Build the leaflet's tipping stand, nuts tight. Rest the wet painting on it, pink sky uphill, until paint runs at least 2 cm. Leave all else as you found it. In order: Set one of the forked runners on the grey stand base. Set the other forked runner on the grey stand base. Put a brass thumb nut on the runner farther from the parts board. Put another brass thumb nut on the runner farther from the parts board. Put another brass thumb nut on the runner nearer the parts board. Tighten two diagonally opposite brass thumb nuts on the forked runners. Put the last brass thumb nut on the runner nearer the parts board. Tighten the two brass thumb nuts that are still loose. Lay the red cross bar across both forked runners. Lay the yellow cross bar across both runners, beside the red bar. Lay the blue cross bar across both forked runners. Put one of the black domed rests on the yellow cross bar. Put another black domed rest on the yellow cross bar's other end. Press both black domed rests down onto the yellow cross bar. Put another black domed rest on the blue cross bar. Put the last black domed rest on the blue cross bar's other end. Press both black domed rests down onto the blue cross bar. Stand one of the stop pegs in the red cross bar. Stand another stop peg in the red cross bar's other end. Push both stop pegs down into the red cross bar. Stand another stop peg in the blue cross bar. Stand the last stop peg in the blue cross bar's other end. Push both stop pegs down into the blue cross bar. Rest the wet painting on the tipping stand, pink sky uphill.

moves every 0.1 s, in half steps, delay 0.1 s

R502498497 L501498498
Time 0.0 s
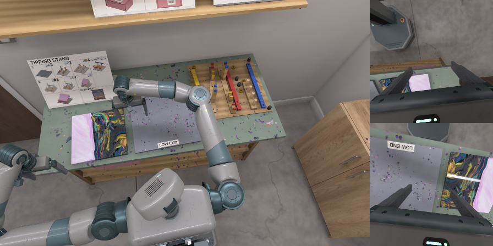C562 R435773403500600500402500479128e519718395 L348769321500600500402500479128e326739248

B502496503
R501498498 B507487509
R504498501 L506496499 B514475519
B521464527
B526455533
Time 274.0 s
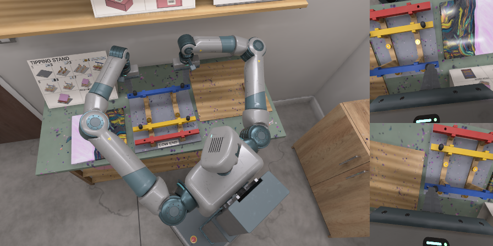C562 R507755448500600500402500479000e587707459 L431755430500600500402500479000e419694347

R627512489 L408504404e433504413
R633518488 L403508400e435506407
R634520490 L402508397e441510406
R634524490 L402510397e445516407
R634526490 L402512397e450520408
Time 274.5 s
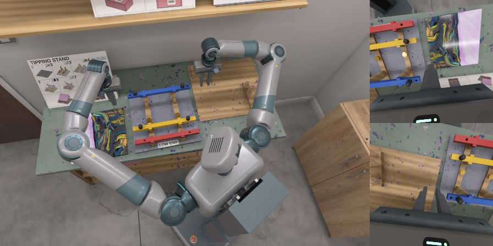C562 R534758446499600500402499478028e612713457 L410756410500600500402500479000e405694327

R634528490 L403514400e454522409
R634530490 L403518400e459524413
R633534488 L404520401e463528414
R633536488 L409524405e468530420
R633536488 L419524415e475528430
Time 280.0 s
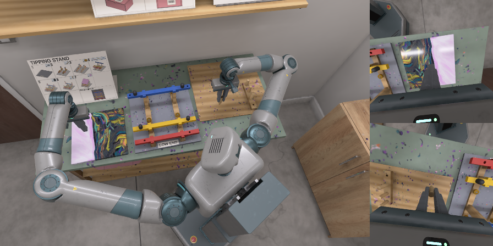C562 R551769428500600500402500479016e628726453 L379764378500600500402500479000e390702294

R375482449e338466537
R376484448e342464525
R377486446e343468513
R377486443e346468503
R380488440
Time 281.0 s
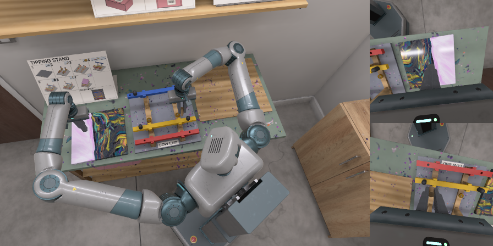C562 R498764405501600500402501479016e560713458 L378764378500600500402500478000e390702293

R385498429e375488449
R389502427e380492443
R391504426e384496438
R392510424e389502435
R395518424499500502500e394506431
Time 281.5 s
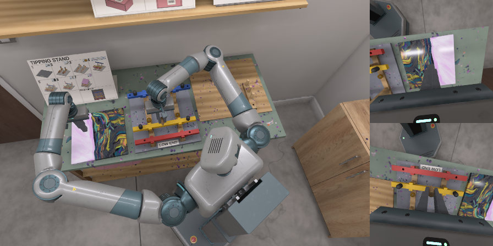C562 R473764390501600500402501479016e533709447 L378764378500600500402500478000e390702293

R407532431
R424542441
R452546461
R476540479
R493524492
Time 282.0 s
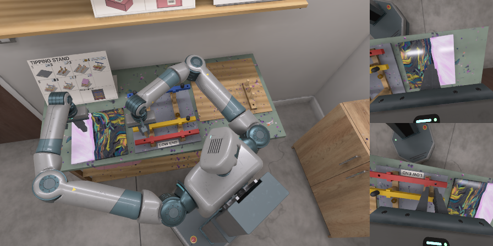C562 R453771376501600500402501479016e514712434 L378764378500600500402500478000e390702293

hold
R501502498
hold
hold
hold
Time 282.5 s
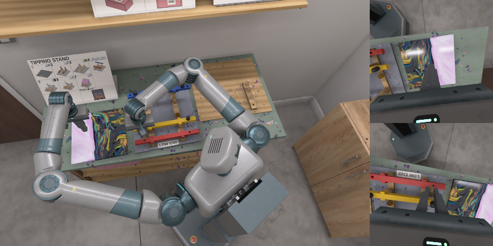C562 R452774375500600500402500479016e512714434 L378764378500600500402500479000e390702293

hold
R504498501
R506498502
R506498502
hold
hold
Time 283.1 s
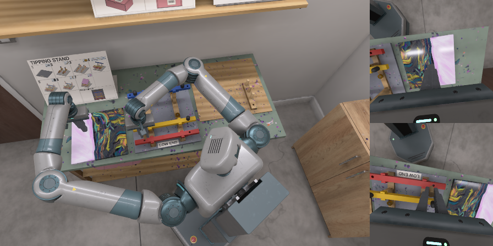C562 R452774375500600500402500479016e513714434 L378764378500600500402500478000e390702293

hold
R498502496
R494506495
R492510494
R494512495
R498512496
R500512497
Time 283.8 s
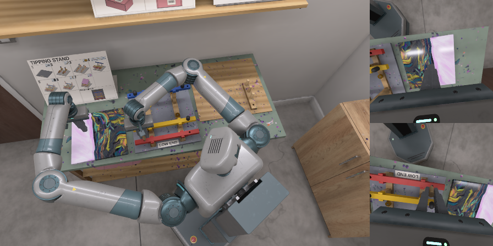C562 R451776374500600500402500478016e511715433 L378764378500600500402500478000e390702293

R502508501
R502504501
R502502501
hold
R502500497
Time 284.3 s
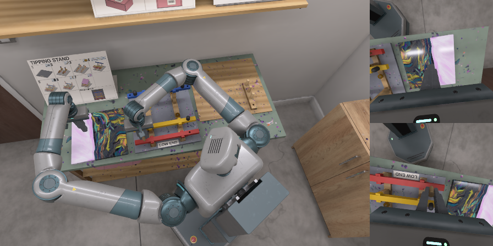C562 R450778374500600500402500478016e511717433 L378764378500600500402500478000e390702293

R504500498
R506500499
hold
R504500501
hold
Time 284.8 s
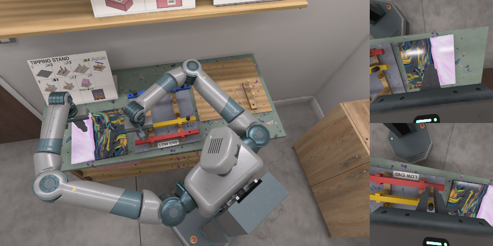C562 R450778374500600500402500479016e511717433 L378764378500600500402500478000e390702293

R503502500
hold
R503500500
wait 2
R503500500500500500512
hold
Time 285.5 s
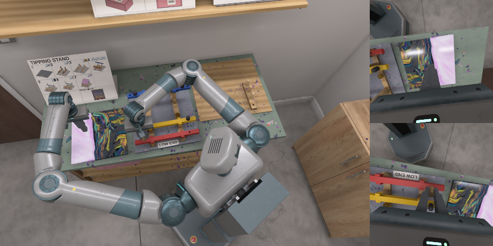C562 R450779374500600500402500479016e511717433 L378764378500600500402500478000e390702293

hold
R503498500
R503490500
R503478500
R503462500
R503446500
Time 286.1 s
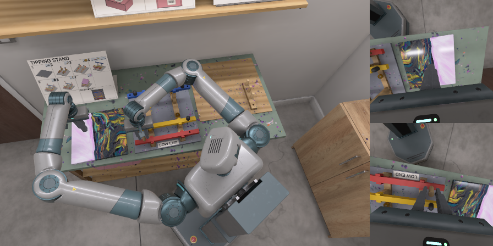C562 R450778374500600500402500479028e511716433 L378764378500600500402500479000e390702293

R504442501
R509446502
R524460511
R549476525
R575488543
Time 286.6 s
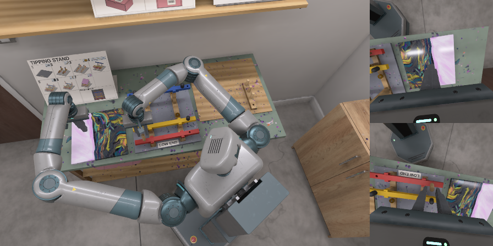C562 R451767375500600500402500478028e513710433 L378764378500600500402500478000e390702293

R600496557 L504498501
R615500563
R623502567e609506571
R624504565
R624504565
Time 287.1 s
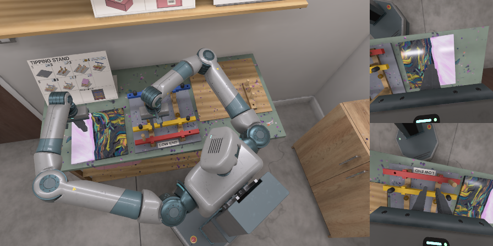C562 R471766386499600500402499478028e530711446 L378764378500600500402500479000e390702293

R626506566
R626506566
R627506565
R627508565e643522537
R627508565e648524528
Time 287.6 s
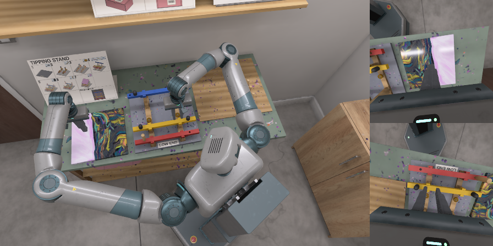C562 R497767400499600500402499479028e558714458 L378764378500600500402500478000e390703293

R625508564e654526520
R625510564e661528510
R626510562
R626510562
R626512559
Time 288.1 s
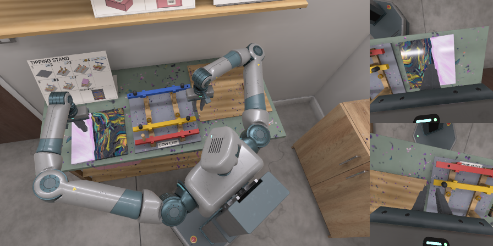C562 R524770414499600500402499478028e592719462 L378764378500600500402500478000e390702293

R626512559
R626512559
R625512561
R626514559
R626514559
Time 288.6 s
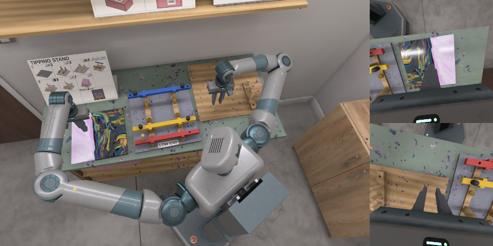C562 R551773427499600499402499478028e629728453 L379764378500600500402500478000e390703293

R627514558
R626514556
R626514556
R626516556
R626518556e588514401
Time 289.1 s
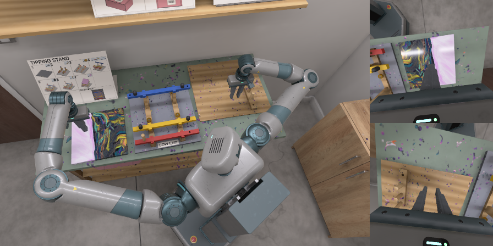C562 R578776440499600499402499478028e659733433 L379764378500600500402500478000e390703294

R621520553e575514409
R613520549503500500500e559514417
R595518540e544510436
R568516530
R539512518
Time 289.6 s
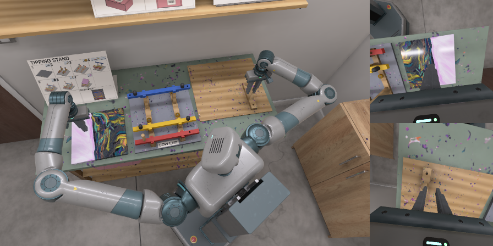C562 R603781451499600499402499478028e675736412 L379764378500600500402500478000e390703294

R518506506
hold
R501498498
hold
hold
hold
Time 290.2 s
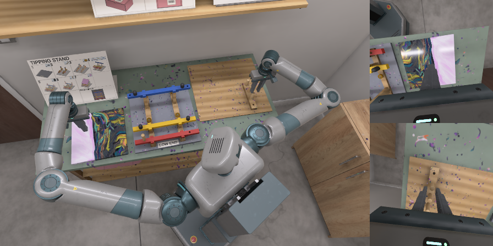C562 R608782454500600500402500478028e677736408 L379764378500600500402500479000e390703294

hold
R496498495
hold
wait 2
R500508497
R500522497
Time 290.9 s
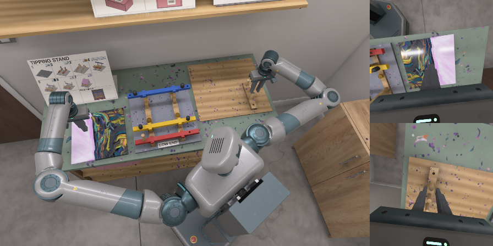C562 R608782453500600500402500478028e677736409 L379764378500600500402500478000e390703294

R500540497
R500554497
R500552497
R500542497
R500522497
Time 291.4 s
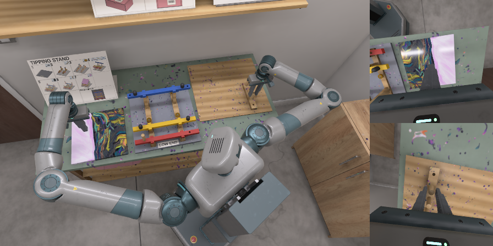C562 R608792453500600500402500478028e678736407 L379764378500600500402500478000e390703294

R500508497
hold
hold
R500498497500500500472
hold
hold
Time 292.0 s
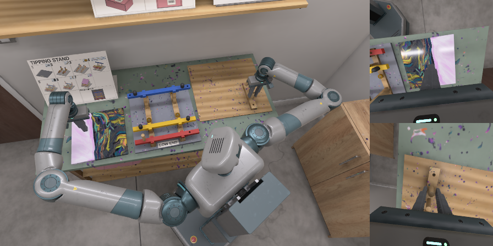C562 R608794453500600500402500478027e678736406 L379764378500600500402500478000e390703294

hold
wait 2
R501486498
R501472498
R500456497
R497446498
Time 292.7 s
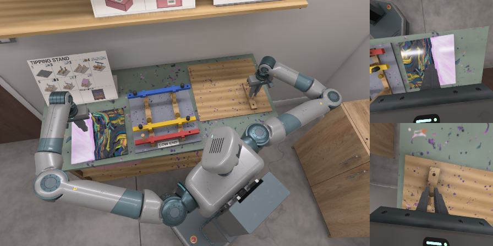C562 R608791453500600500402500478016e678736407 L379764378500600500402500478000e390703294

R482446497
R463452492
R433458486
R405462480
R385466472
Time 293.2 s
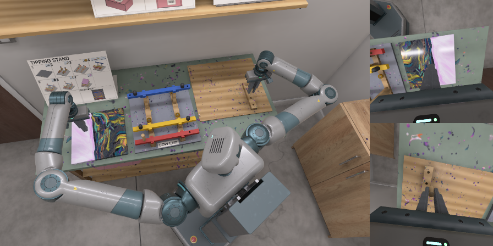C562 R600781452500600500402500479016e675735413 L379764378500600500402500478000e390703294

R376472465
R373476458
R375478452 L502496497
R377480446e387480595 L511492496
R380482440e383476589 L526488495
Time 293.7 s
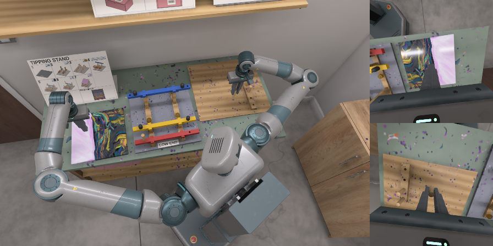C562 R574776445500600500402500479016e657734435 L379764378500600500402500479000e390702294

R383484435 L555488494
R386486428 L586492493
R389488422 L613496491
R392488417 L629500490e508480503
R397490411 L636502491e510476510
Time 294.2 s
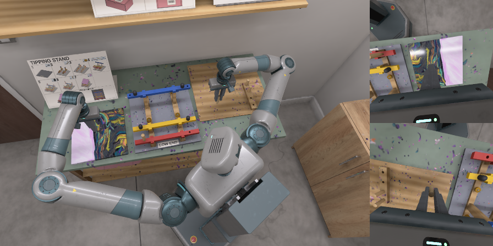C562 R549773430500600500402501479016e630728453 L394763377499600500402499478000e391701292

R402490407 L639504491
R407492401e341464529 L639506491
R412494397e341464519 L639506491
R416496393e338460507 L639510491
R422500392e340464495 L637512489
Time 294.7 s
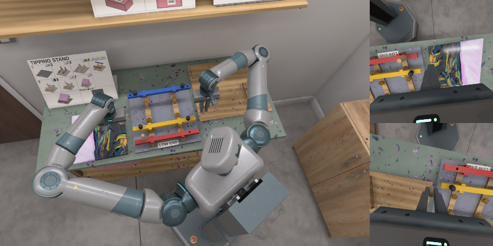C562 R528772410500600501402501479016e596721462 L423764376499600500402499478000e393695295

R431504394 L630516492
R442506402 L619516493
R459510425 L590516494
R475512450 L562516495
R488510473 L534510496
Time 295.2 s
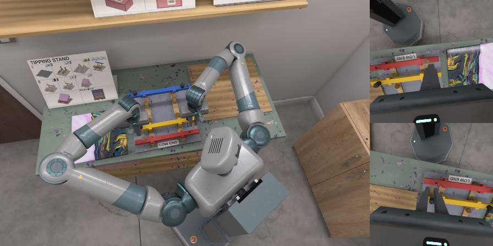C562 R514773391500600501402500479016e564714459 L447768374499600500402499478000e398690305

L516504499
hold
hold
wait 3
R503498500 L504500501
hold
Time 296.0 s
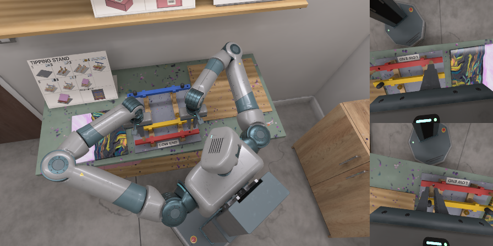C562 R513774389500600500402500478016e560714459 L450769374500600500402500478000e398690307

hold
R503500500
hold
hold
R496502495
R490506493
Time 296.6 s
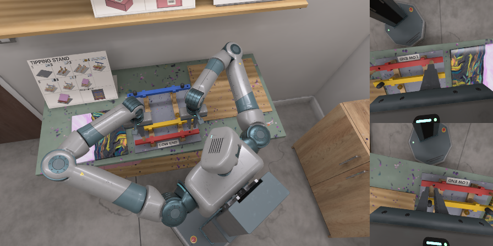C562 R514774389500600500402500478016e560714459 L450769374500600500402500479000e399690308

R487510490 L501498498
R489512491
R495514494
R500514497
hold
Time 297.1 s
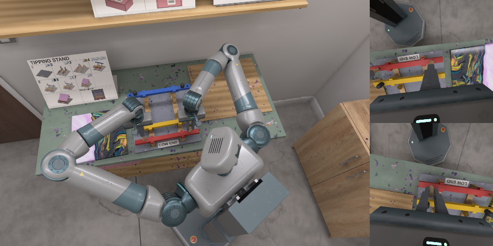C562 R511777388500600500402500479016e557716458 L450769374500600500402500479000e399690308

R500504500
hold
R500502497
hold
R502502497
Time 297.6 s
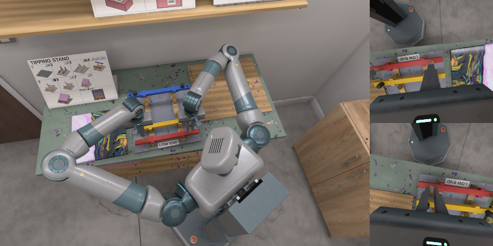C562 R511778388500600500402500479016e557717458 L450769374500600500402500479000e399690308

hold
R504502498
hold
hold
R501500498
hold
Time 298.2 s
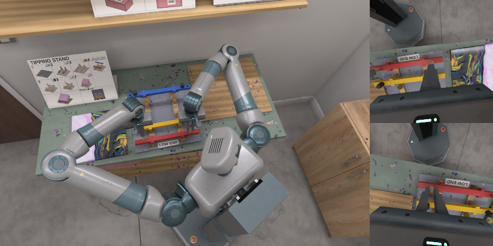C562 R511778387500600500402500478016e557717458 L450769374500600500402500479000e399690308

hold
R501500498500500500512
hold
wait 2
R501494498
R501486498
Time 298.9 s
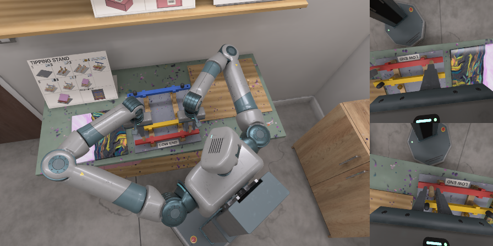C562 R511779387500600500402500478028e556717458 L450769374500600500402500479000e399690308

R501472498e507478498
R501458498e510470497
R501452498e511466496
R501460498
R503472500
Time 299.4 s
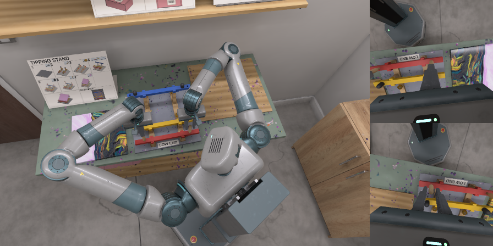C562 R511773387500600500402500478028e557712458 L450769374500600500402500479000e399690308

hold
R503494500500500500472 L501500498
L501504498
R501502498 L501506498
R501508498 L501508498
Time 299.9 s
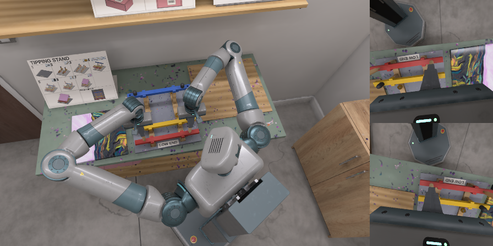C562 R511769388500600500402500478000e558710457 L450769374500600500402500479000e398690308

R501512498 L501510498
R501512498 L503510500
R501512498 L503512500e501502506
R501514498 L501514498
R501516498 L501516498
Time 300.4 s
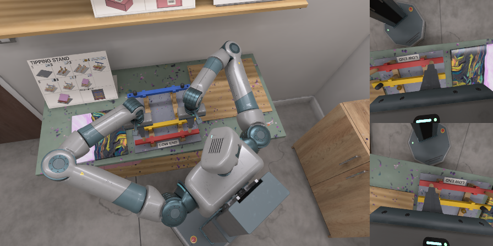C562 R511771388500600500402500478000e558711457 L450771374500600500402500479000e398691308

R501516498 L501518498
R501516498 L501518498
R501518498 L501518498
R501518498 L501516498
R501516498 L503516500
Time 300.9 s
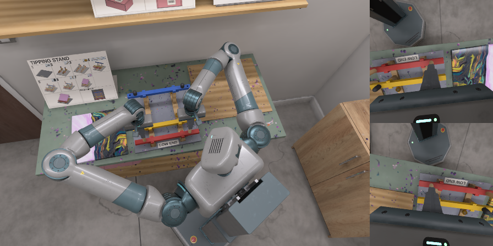C562 R511774388500600500402500479000e557713458 L450774374500600500402500479000e398692309

R501514498 L503516500
hold
hold
R501504498 L501504498
R503492500 L501490498
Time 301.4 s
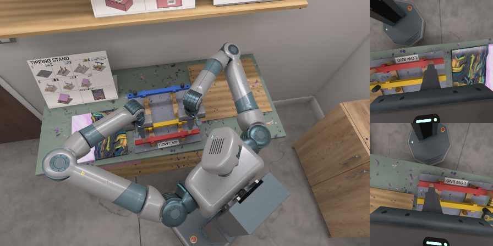C562 R511774387500600500402500479000e557714458 L450774374499600500402500479000e398692309

R506482505 L491476498
R513474515 L477462500
R529476535e563494513 L447458500
R545484560 L418462502
R561492582 L390472506
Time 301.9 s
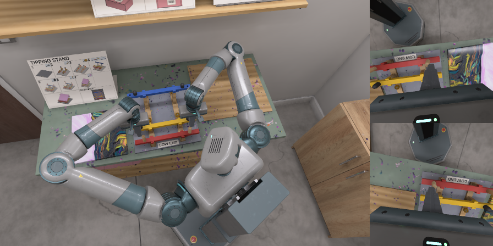C562 R514771391500600500402500478000e562713459 L444769374500600500402500479000e397692306

R572498596500500500528 L375478508e481520453
R580500602 L370484506
R586502601 L368484504
R588504598e657538487 L366486503
R592506596e655536476 L365490505
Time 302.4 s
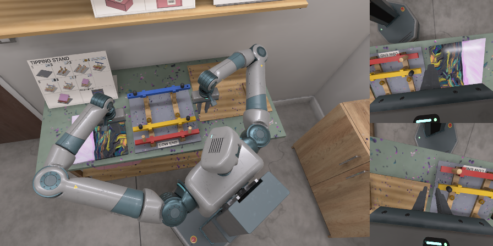C562 R530771412499600499402499478028e593720462 L418765376501600500402501479000e393696295

R594506595e650536466 L362492505
R596508592e641534457 L365494505
R599508588e637530449 L372496505
R601510585 L385498505
R603510582 L412502503
